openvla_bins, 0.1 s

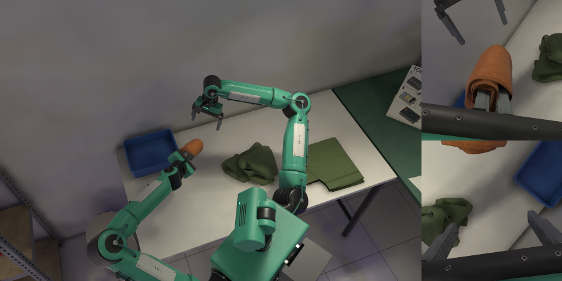R -22 -80 1700, -13 67 73, -91 -37 17, 110. L -88 49 1614, 29 -46 84, 64 75 19, 7. Base. Camera 1650, -1 -60 -80

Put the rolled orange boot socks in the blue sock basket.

125 132 114 123 121 132 255 128 128 128 128 128 128 0 128 128 128
